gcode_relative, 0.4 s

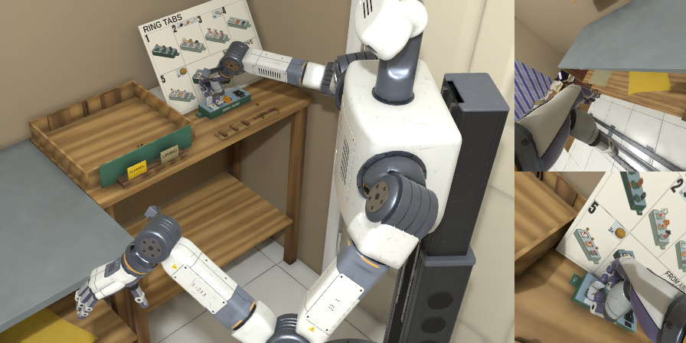R 410 -734 820, 0 0 -100, 63 -78 0, 11, tips 18 29 106, 18 65 108, 7 43 74, -10 40 66, -22 39 59. L 603 167 911, 0 0 -100, -100 0 0, 96, tips 15 12 123, 21 -106 124, 4 -106 125, -13 -107 122, -28 -104 102. Camera 375 1083 1978, -5 -78 -62, -100 5 2

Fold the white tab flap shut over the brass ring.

T1 G91 G1 X-5.1 Y6.3 Z-1.2 A0.0 B0.0 C0.0 S11.0
T2 G91 G1 X0.0 Y-0.1 Z0.0
